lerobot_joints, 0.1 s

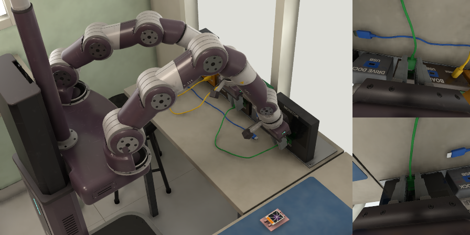R joints 20 42 8 99 21 15 -37, 527 -336 855, 32 -2 -95, 4 100 0, 20. L joints -33 55 12 59 -8 45 37, 542 -104 853, 18 0 -98, 3 100 0, 20. Torso joints 661. Base. Camera -345 -1136 2051, 38 63 -68, 81 -58 -7
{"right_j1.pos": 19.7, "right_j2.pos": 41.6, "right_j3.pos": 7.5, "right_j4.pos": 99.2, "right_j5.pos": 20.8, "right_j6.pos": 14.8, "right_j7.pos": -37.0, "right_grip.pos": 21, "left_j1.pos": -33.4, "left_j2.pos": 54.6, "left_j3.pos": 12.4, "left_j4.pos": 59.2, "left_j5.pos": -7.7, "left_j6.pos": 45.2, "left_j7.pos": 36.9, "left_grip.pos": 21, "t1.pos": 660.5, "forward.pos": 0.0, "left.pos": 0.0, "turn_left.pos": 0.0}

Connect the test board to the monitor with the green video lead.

{"right_j1.pos": 19.3, "right_j2.pos": 43.4, "right_j3.pos": 6.9, "right_j4.pos": 96.7, "right_j5.pos": 20.5, "right_j6.pos": 15.2, "right_j7.pos": -36.7, "right_grip.pos": 0, "left_j1.pos": -32.6, "left_j2.pos": 56.5, "left_j3.pos": 11.5, "left_j4.pos": 57.0, "left_j5.pos": -7.8, "left_j6.pos": 45.2, "left_j7.pos": 36.2, "left_grip.pos": 0, "t1.pos": 660.5, "forward.pos": -0.3, "left.pos": -0.1, "turn_left.pos": 0.0}
